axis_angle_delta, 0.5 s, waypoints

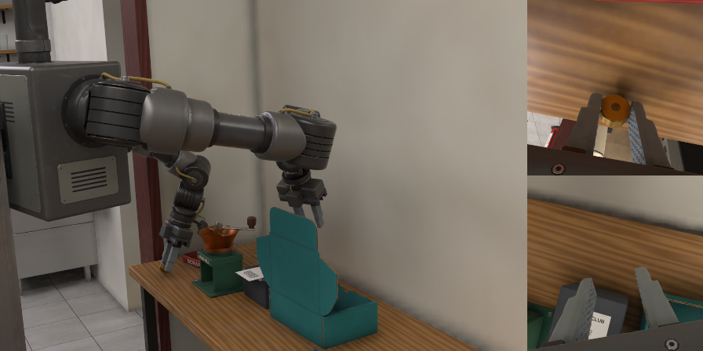R 670 -133 197, 41 9 -91, 20 -98 0, 40. L 516 287 26, -37 10 -92, -26 -97 -1, 27. Base. Camera -558 -1293 664, 67 72 -20, 73 -68 -4

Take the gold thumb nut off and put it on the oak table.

right position: 0.0 0.0 0.1
left position: 0.8 0.3 1.4; rotation: -0.26 -0.96 0.00 20.7; gripper: 0.0
base: 0.0 0.0 0.0
